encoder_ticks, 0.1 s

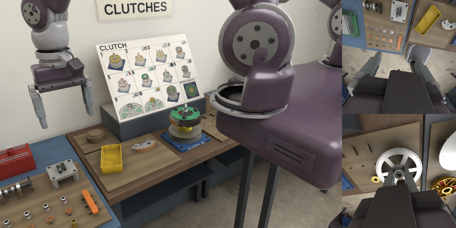R joints 14 55 31 72 0 23 -14, 473 -288 67, -1 0 -100, 0 -100 0, 30. L joints 38 24 22 97 0 37 -38, 374 428 269, 0 0 -100, 0 -100 0, 94. Torso joints 798. Base. Camera -197 532 532, 74 -51 -44, -57 -82 -1
2202,2669,2406,2864,2048,2305,1891,30,2475,2322,2304,3150,2049,2465,1620,94,798,0,0,2048

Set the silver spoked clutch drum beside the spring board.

2202,2676,2407,2859,2048,2302,1891,0,2475,2322,2304,3150,2049,2464,1620,94,798,0,0,2048
